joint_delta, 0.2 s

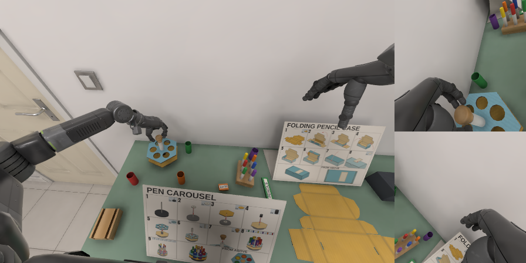R joints 88 70 -51 117 87 -92 30, 405 -300 459, 0 0 -100, 97 26 0, 96, tips 15 -12 123, 21 106 124, 4 106 125, -13 107 122, -28 104 102. L joints 65 55 -74 93 85 -50 -16, 510 235 174, 0 1 -100, -66 75 1, 36, tips 15 -22 125, 24 -72 125, 6 -74 125, -10 -42 57, -22 -41 52. Torso joints 397. Base. Head 5 46. Camera 71 7 690, 69 6 -72, 9 -100 0

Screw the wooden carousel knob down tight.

Rt500500500r500500500 L499509491538406514661504t500502500i500498500m500499500r500502504l501501503 B500500500 E500500
